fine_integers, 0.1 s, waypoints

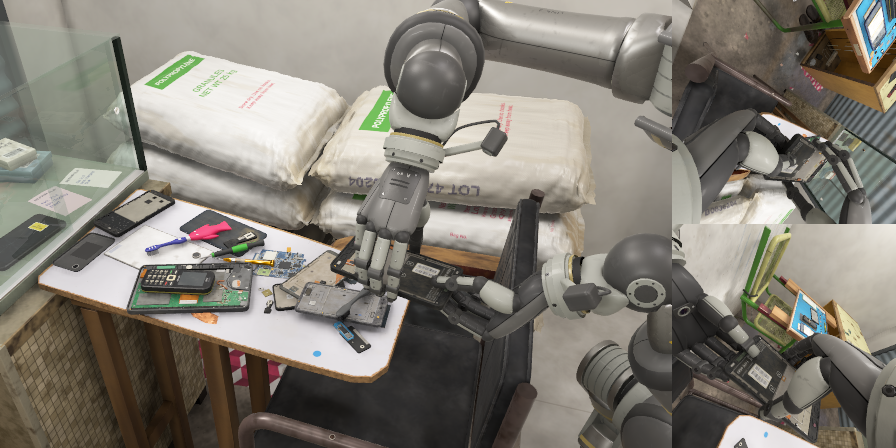R 648 -209 216, -4 0 -100, 82 56 -3, 65, tips 13 0 105, 18 78 107, 4 77 105, -11 77 102, -22 74 92. L 624 -168 210, 54 -84 10, -19 -1 98, 0, tips 13 -32 104, 17 -46 106, 4 -44 105, -11 -41 103, -23 -41 92. Camera 958 218 644, -39 -72 -57, -88 47 0
64751,-20875,21625,-14514,-27521,285,6469,1263,-13,10510,1770,7752,10653,359,7681,10504,-1075,7663,10192,-2243,7422,9191,62426,-16765,20961,14707,3022,6001,33,1345,-3245,10429,1747,-4642,10577,395,-4432,10469,-1055,-4076,10281,-2297,-4138,9214

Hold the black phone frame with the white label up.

64798,-20898,21623,-14500,-27524,285,6657,1246,-72,10518,1772,7827,10639,352,7771,10509,-975,7763,10192,-2315,7616,9093,62430,-16764,20952,14789,2906,6009,131,1483,-5160,9591,1661,-3293,9996,348,-4106,10279,-968,-3723,10094,-2303,-4292,9207
